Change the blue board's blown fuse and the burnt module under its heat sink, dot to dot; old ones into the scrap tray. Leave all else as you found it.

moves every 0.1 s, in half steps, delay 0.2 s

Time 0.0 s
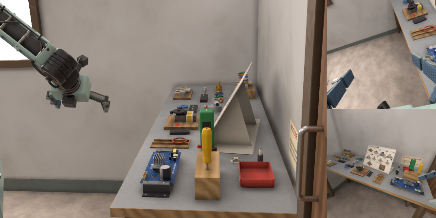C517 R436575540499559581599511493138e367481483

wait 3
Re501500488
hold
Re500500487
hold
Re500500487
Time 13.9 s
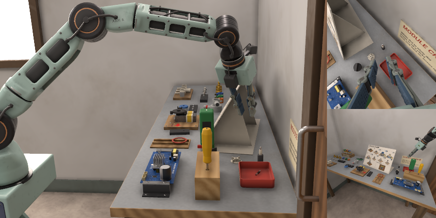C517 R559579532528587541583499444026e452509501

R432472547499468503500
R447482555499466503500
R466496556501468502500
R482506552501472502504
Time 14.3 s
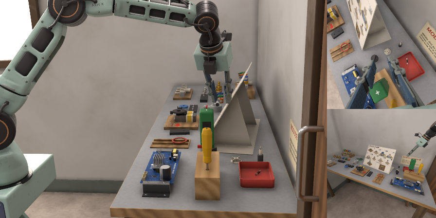C517 R542570540519587545592500462032e442500502

R495508541500478500500
R499506528500486500500
R498502514
hold
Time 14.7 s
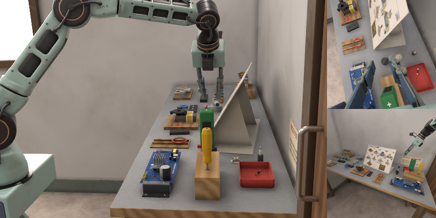C517 R537571551509587548598500482036e444502504

hold
R499500498
hold
R500500500500498500500
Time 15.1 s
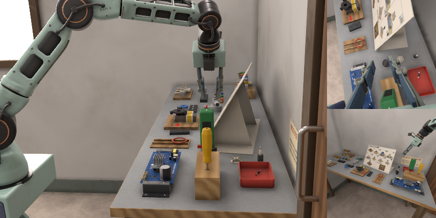C517 R537571553507587548599500484036e445503505

B500504500
R502500499500500500500 B500510500
B500517500
B500523500
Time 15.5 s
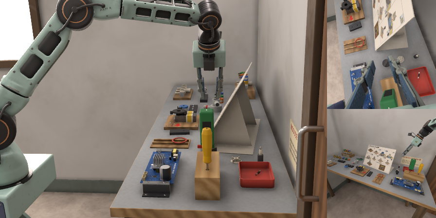C517 R537571553507587548599500485036e446503505

B500528500
B499532500
B499534500
B500534500
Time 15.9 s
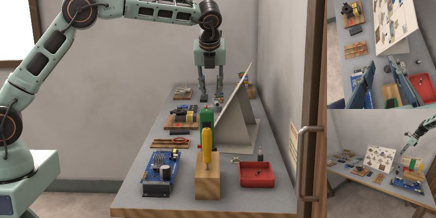C517 R538571562507587549599500485036e447503515

B500531500
B500528499
B500524499
B500519500
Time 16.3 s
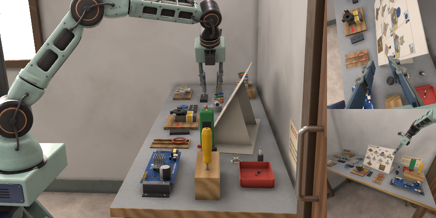C517 R540571575507587548599500485036e449503529

B500512500
B500505500
R499500498 B500502500
B500503500
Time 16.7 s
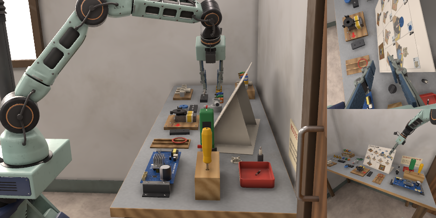C517 R542571585507587548599500485036e450503538

B501506500
B502509500
B502511500
B502514500
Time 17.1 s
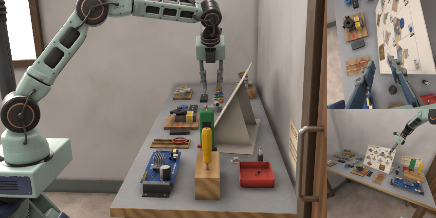C517 R542571586507587548599500485036e451503539

B503516500
B504519500
B504521500
B504524500
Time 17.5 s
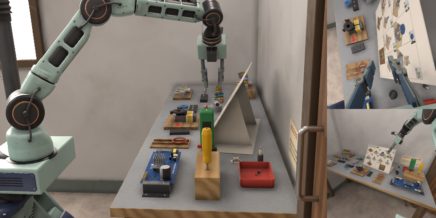C517 R544571592507587548599500485036e453503544

B504525500
B505527500
B505529500
B505531500
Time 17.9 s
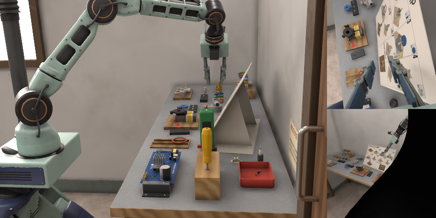C517 R547571602507587548599500485036e456503554

B506533500
B506534501
B506535501
B506536500
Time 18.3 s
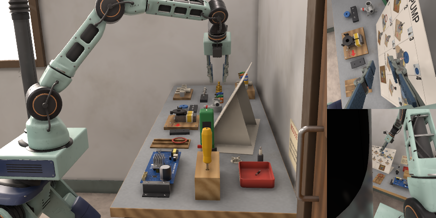C517 R552571614507587548599500485036e460503567

B507537500
B507538500
B507539500
B507540500
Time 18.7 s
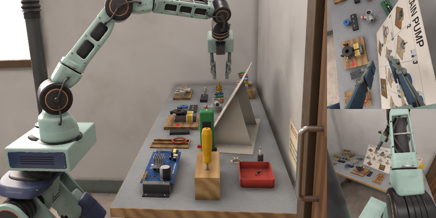C517 R556571628507587548599500485036e465503582

B507540500
B507540500
B507540500
B507539500
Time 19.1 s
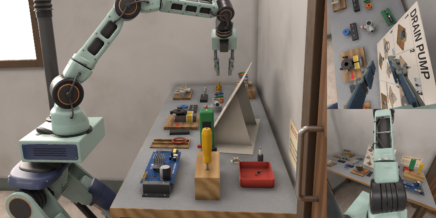C517 R562571644507587548599500485036e471503598

B507539500
B507539500
B507539500
B507538500
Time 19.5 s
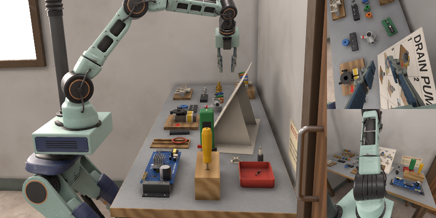C517 R568571663507587548599500485036e477503615

B507537500
B507535500
B506534500
B506533500
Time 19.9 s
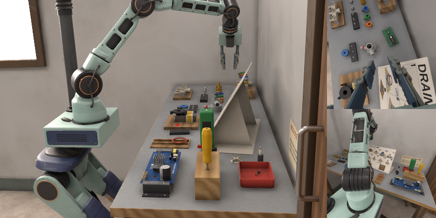C517 R574571679507587548599500485036e482503631

B505532500
B505529500
B505527500
B505526501
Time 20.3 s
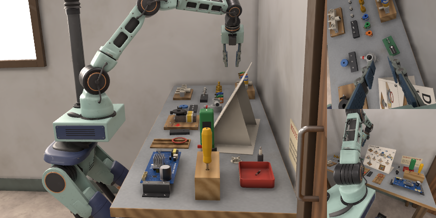C517 R579571693507587548599500485036e487503645

B504524501
B504521500
B503519499
B503516500
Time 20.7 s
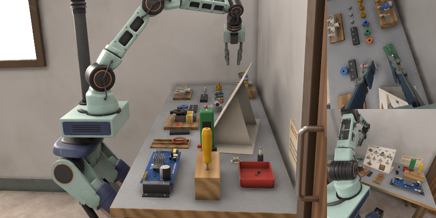C517 R582571704507587548599500485036e491503656

B502514500
B502512500
B502509500
B502507500
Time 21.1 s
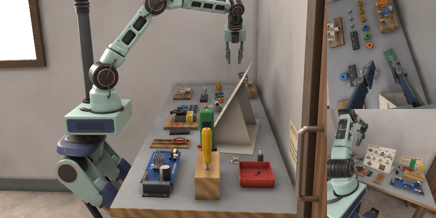C517 R585571711507587548599500485036e493503663

hold
hold
hold
hold
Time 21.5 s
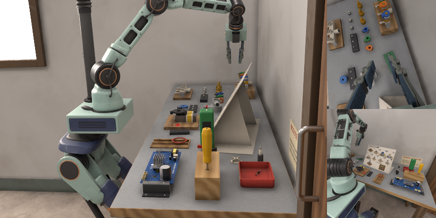C517 R586571714507587548599500485036e495503666

hold
R508510507500498500500
R516524517500494500500
R527544529500490500500
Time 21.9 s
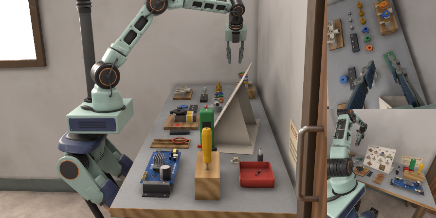C517 R586571713507587548599500485036e494503666

R534558539502486499500
R536572547502484499500
R534582548502484499500
R526582541502486499500
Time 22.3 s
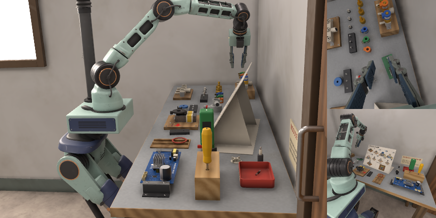C517 R591579719504587549600500492036e503512668

R515576528502490499500
R507572514
R503570505
R500568500
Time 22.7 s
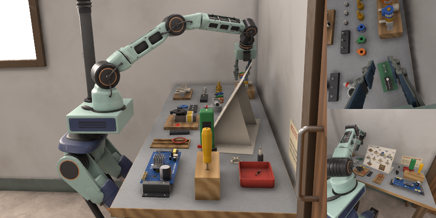C517 R596597728498587549600500503036e513527672

R499566498
R500554500
R500540500
R500520500
